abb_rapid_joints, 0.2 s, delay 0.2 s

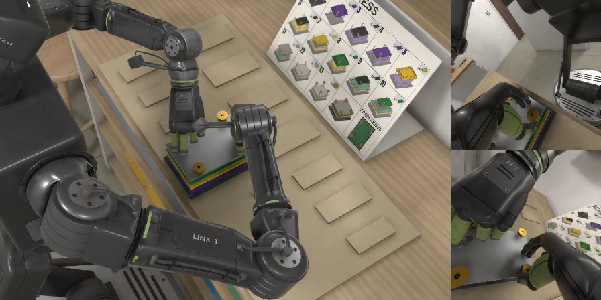R joints 63 37 -78 107 64 -55 8, 446 -30 95, -1 0 -100, 49 87 0, 35, tips 15 21 125, 24 71 126, 7 72 125, -10 40 66, -21 39 59. L joints 55 34 -69 109 91 -76 -53, 334 40 96, 0 1 -100, 49 87 1, 36, tips 15 -20 125, 24 -71 126, 6 -71 126, -10 -40 66, -21 -39 60. Torso joints 450. Base. Camera 3 -709 1191, 30 50 -81, 85 -52 0
T_ROB_R: MoveAbsJ [63.1,36.7,-78.4,106.7,63.6,-54.5,8.4], vmax, fine, tool0;
T_ROB_R: g_MoveTo 35.2;
T_ROB_R: Set_thumb [15.3,21.2,124.5];
T_ROB_R: Set_index [23.9,71.2,125.9];
T_ROB_R: Set_middle [6.7,71.6,125.2];
T_ROB_R: Set_ring [-9.8,40.3,66.1];
T_ROB_R: Set_little [-21.0,39.4,59.5];
T_ROB_L: MoveAbsJ [54.6,34.4,-68.5,109.4,91.5,-76.1,-53.2], vmax, fine, tool0;
T_ROB_L: g_MoveTo 36.4;
T_ROB_L: Set_thumb [15.5,-20.1,125.0];
T_ROB_L: Set_index [24.1,-71.4,125.6];
T_ROB_L: Set_middle [6.1,-71.5,125.6];
T_ROB_L: Set_ring [-9.7,-40.0,66.0];
T_ROB_L: Set_little [-21.2,-39.3,59.7];
Set_torso [450.4];
Set_base [0.0,0.0,0.0];

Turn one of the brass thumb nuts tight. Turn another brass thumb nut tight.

T_ROB_R: MoveAbsJ [63.9,32.3,-78.4,102.8,63.1,-55.2,8.9], vmax, fine, tool0;
T_ROB_R: g_MoveTo 33.4;
T_ROB_R: Set_thumb [14.5,23.3,123.9];
T_ROB_R: Set_index [23.9,71.1,125.9];
T_ROB_R: Set_middle [6.7,71.8,125.2];
T_ROB_R: Set_ring [-9.9,40.5,66.2];
T_ROB_R: Set_little [-20.7,39.4,59.4];
T_ROB_L: MoveAbsJ [54.6,31.6,-69.6,110.6,89.2,-75.3,-49.2], vmax, fine, tool0;
T_ROB_L: g_MoveTo 24.8;
T_ROB_L: Set_thumb [15.0,-23.7,124.2];
T_ROB_L: Set_index [24.0,-71.0,125.6];
T_ROB_L: Set_middle [6.1,-71.0,125.5];
T_ROB_L: Set_little [-21.0,-39.3,59.8];
Set_base [0.1,0.0,0.0];
